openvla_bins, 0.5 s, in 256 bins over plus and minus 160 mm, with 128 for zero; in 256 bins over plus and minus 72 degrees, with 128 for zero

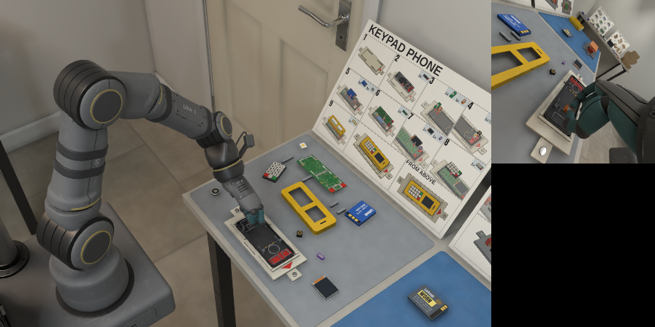R 12 121 1230, 6 69 72, 53 59 -61, 0, tips 15 30 90, 16 48 92, 6 37 55. Base. Camera 1843, -3 -70 -71

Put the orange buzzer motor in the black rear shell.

128 134 136 126 128 129 1 128 128 128 128 128 128 128 128 128 128 128 128
